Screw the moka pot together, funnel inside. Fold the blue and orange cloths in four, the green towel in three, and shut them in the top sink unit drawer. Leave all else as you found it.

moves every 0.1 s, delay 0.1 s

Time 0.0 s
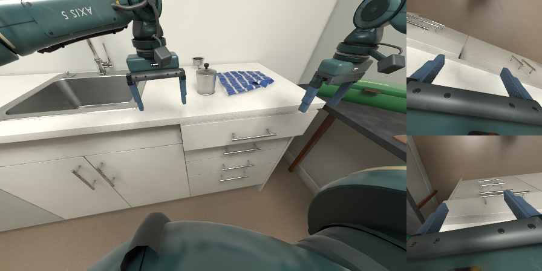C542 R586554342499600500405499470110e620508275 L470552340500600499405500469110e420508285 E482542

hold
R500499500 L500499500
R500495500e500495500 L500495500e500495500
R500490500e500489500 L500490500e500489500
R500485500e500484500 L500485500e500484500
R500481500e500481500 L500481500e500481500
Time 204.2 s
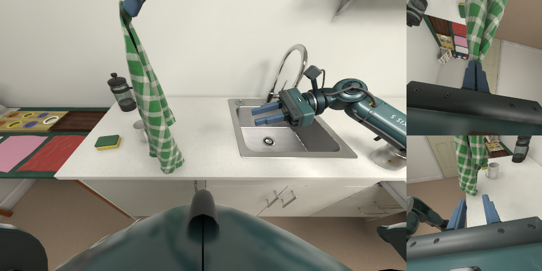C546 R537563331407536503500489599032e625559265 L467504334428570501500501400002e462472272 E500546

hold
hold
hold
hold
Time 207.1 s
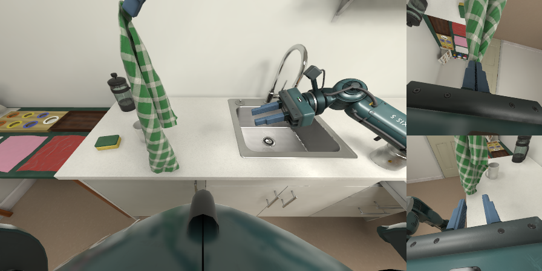C546 R537563331407536503500489599032e625559265 L467504334428570501500501400002e462472272 E500546

R462512500499501517500
R454515501499502521500
R449517501499502524500
R447518501499502525500
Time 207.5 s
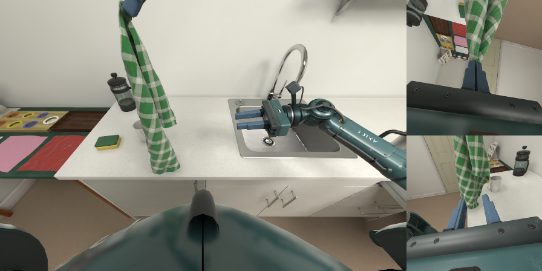C546 R522568331401514505504492600032e620570268 L467504334428570501500501400002e462472272 E500546

R448518501499502525500
R449517501499501524500
R451517500499501523500
R454516500499501522500
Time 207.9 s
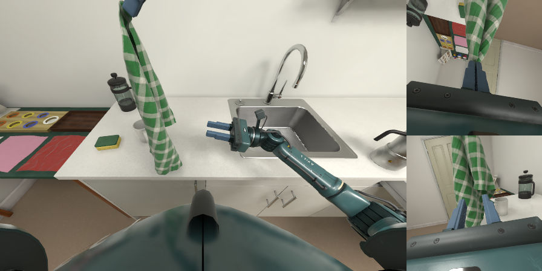C546 R499575331403477507508495600032e598595268 L467504334428570501500501400002e462472272 E500546

R461514500499501519500
R470510500499500514500
R484505500500500507500
R495502500500500502500
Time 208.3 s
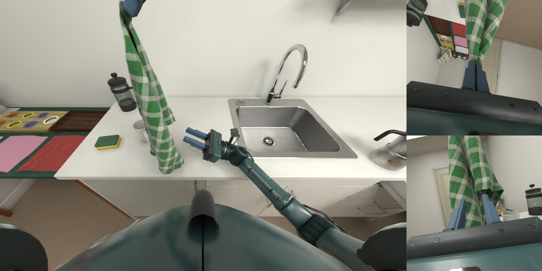C546 R484580331412453509510499599032e573608265 L467504334428570501500501400002e463472272 E500546

hold
hold
hold
hold
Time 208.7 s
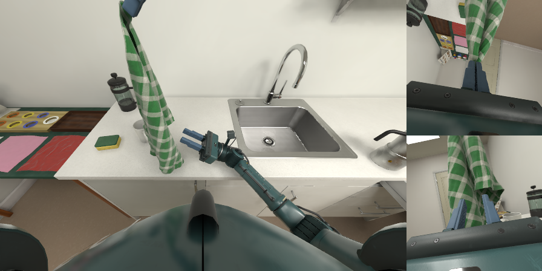C546 R481581331414450509510500599032e571608265 L467504334428570501500501400002e462472272 E500546

R499499501500495500510
R497499503500490500500
R495498504500484500500
R493498505500480500500
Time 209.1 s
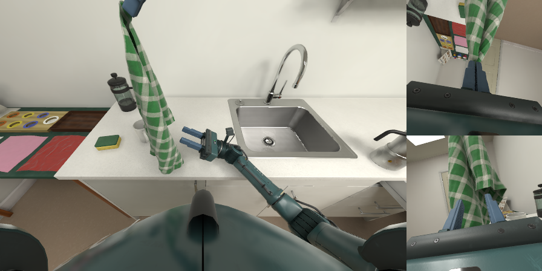C546 R481581332414450500500500600042e571607268 L467504334428570501500501400002e462472272 E500546

R493497506500479500500
R493497506500479500500
R493496505500480500500
R493495505500481500500
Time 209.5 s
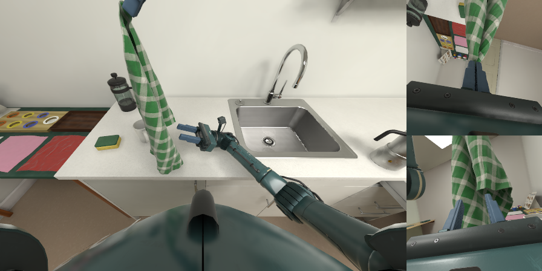C546 R478580335418449474470500595042e563599284 L467504334428570501500501400002e462472272 E500546

R492493503500486499500
R491490501500491499500
R491488498
R491486498500499500500
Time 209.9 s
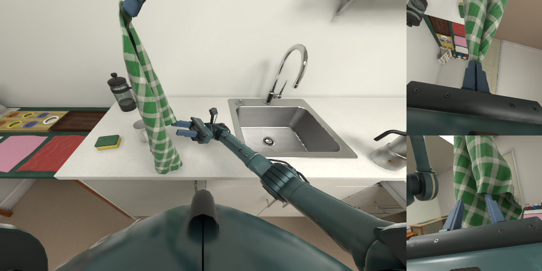C546 R474576335424450459452500588042e553589294 L467504334428570501500501400002e462472272 E500546

R492488498
R493491499
R496495499
hold
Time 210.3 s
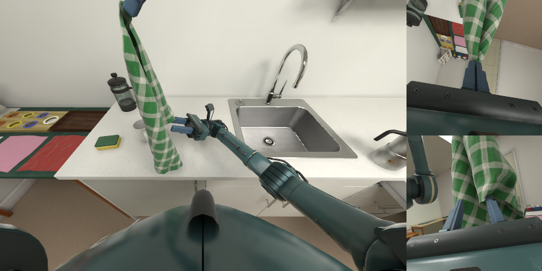C546 R471572335424450459452500588042e552589294 L467504334428570501500501400002e462472272 E500546

hold
hold
hold
hold
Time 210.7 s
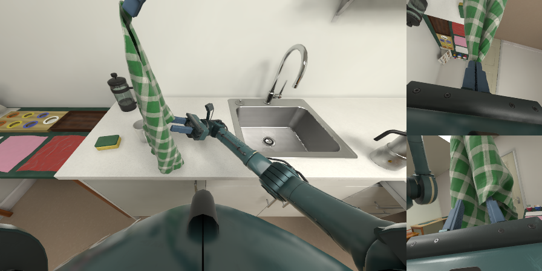C546 R471572334424450459452500588042e553589294 L467504334428570501500501400002e462472272 E500546

hold
hold
hold
hold
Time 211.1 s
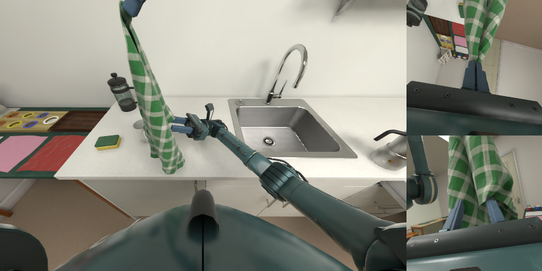C546 R471572335424450459452500588042e553589294 L467504334428570501500501400002e462472272 E500546

hold
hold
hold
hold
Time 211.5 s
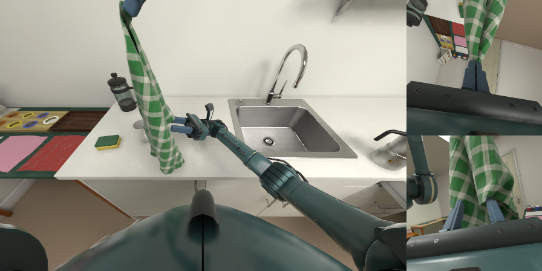C546 R471572335424450459452500588042e553589294 L467504334428570501500501400002e462472272 E500546

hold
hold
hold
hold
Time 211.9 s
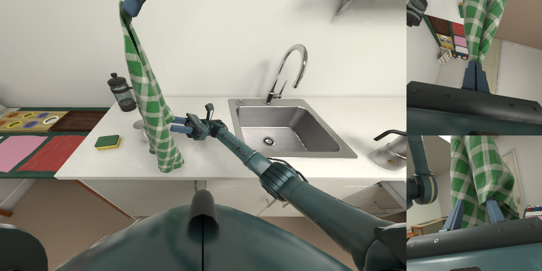C546 R471572335424450459452500588042e553589294 L467504334428570501500501400002e462472272 E500546

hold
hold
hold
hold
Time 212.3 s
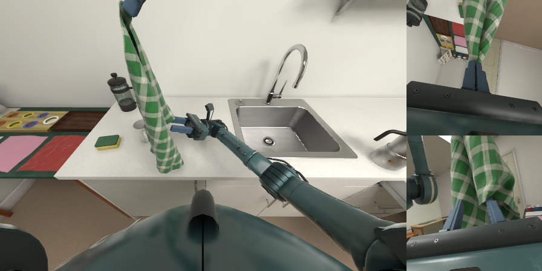C546 R471572335424450459452500588042e553589294 L467504334428570501500501400002e462472272 E500546

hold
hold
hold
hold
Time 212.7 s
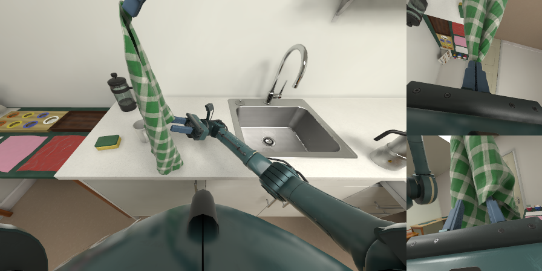C546 R471572335424450459452500588042e553589294 L467504334428570501500501400002e462472272 E500546

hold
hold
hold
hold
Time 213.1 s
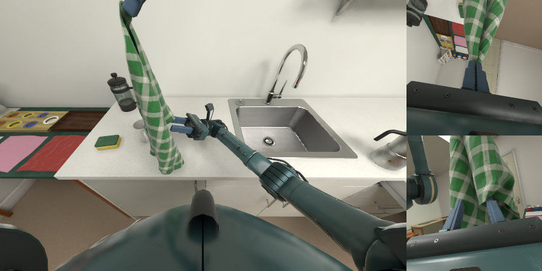C546 R471572335424450459452500588042e553589294 L467504334428570501500501400002e462472272 E500546

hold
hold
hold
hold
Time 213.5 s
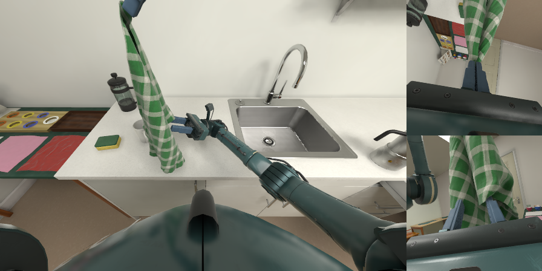C546 R471572335424450459452500588042e553589294 L467504334428570501500501400002e462472272 E500546

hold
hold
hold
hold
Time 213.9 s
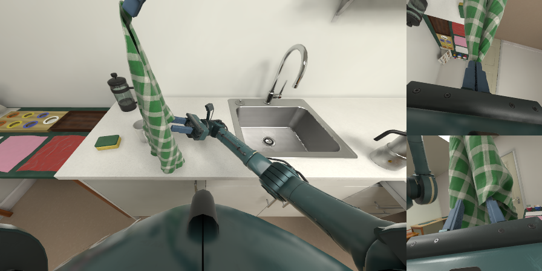C546 R471572335424450459452500588042e553589294 L467504334428570501500501400002e462472272 E500546

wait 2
R499497500
R497494499
R497493498
R497493498
hold
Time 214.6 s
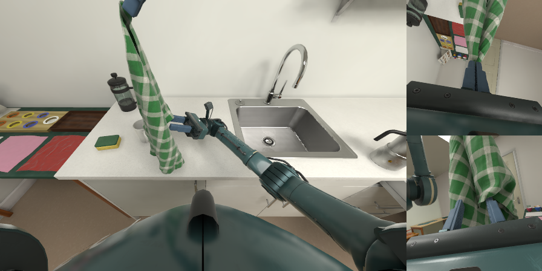C546 R470570334424450459452500588042e553589294 L467504334428570501500501400002e462472272 E500546

hold
hold
R500500500500500500490
R500500500500500500490
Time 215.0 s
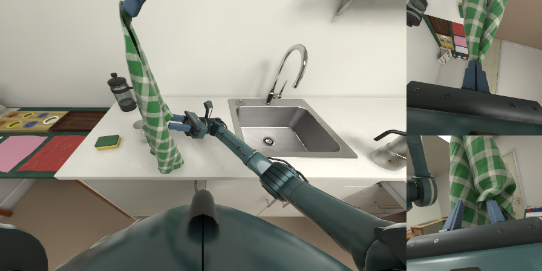C546 R470569334424450459452500588042e553589294 L467504334428570501500501400002e462472272 E500546

R500500500500500500490
R500500500500500500468
hold
hold
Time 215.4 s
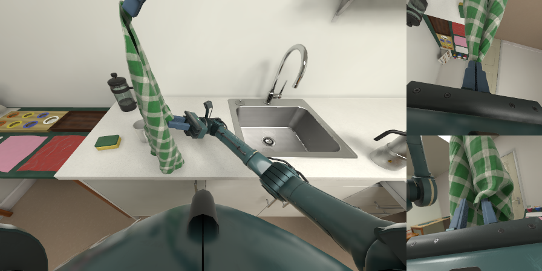C546 R470569334424450459452500588026e553589294 L467504334428570501500501400002e462472272 E500546

hold
hold
hold
hold
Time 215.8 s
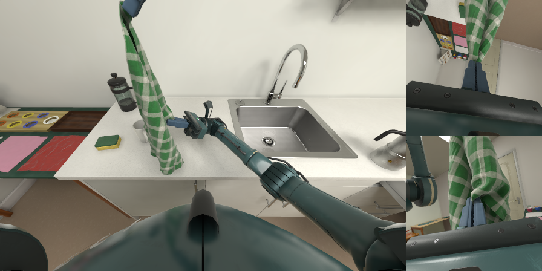C546 R470569334424450459452500588002e553589294 L467504334428570501500501400002e462472272 E500546

hold
hold
hold
hold
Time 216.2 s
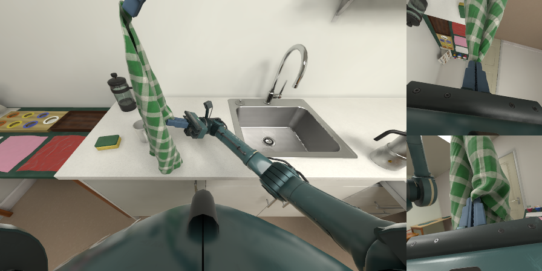C546 R470569334424450459452500588002e553589294 L467504334428570501500501400002e462472272 E500546

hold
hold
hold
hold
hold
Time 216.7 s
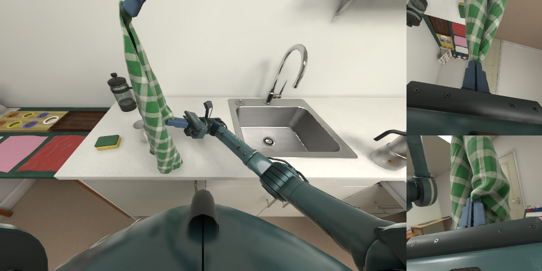C546 R470569334424450459452500588002e553589294 L467504334428570501500501400002e462472272 E500546

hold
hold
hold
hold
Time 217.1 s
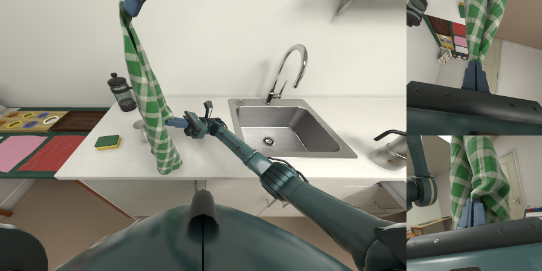C546 R470569334424450459452500588002e553589294 L467504334428570501500501400002e462472272 E500546

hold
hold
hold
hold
